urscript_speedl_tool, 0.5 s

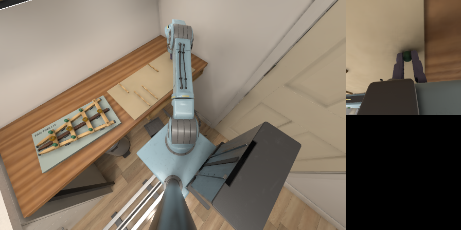R -8 640 834, 0 100 0, 72 0 69, 16. Base. Camera 1545, 0 90 44, 100 0 0

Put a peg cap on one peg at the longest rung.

speedl(in_tool([0.005, -0.088, -0.123, 0.00, 0.00, 0.00]), a=5)
rq_move(255)
set_base([0.000, 0.000, 0.000])
